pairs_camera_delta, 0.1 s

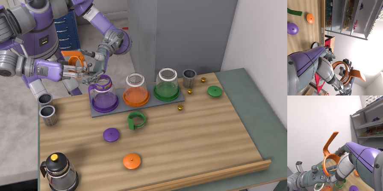R -248 -102 1090, 63 -11 77, 75 35 -56, 76, tips 15 4 125, 23 95 127, 6 94 125, -10 43 56. L -220 -108 1121, -65 13 -75, -21 -98 0, 96, tips 15 10 124, 24 -103 125, 6 -104 125, -10 -40 66. Base. Camera 1125, 0 -67 -74

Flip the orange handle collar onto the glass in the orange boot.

R: position x=+0 y=+0 z=+0 grip=-15 thumb thumb_x=+1 thumb_y=+28 thumb_z=-2 index index_x=+0 index_y=-7 index_z=+2 middle middle_x=+0 middle_y=-18 middle_z=-2 ring ring_x=+0 ring_y=-1 ring_z=+1 | L: position x=-10 y=+2 z=-11 rotation rx=+0.1 ry=+0.0 rz=+0.0 thumb thumb_x=+0 thumb_y=+0 thumb_z=+1 index index_x=+0 index_y=-1 index_z=+0 middle middle_x=+0 middle_y=+0 middle_z=+0 ring ring_x=+0 ring_y=+0 ring_z=+0 | base forward=+0 left=+0 turn_left=+0.0
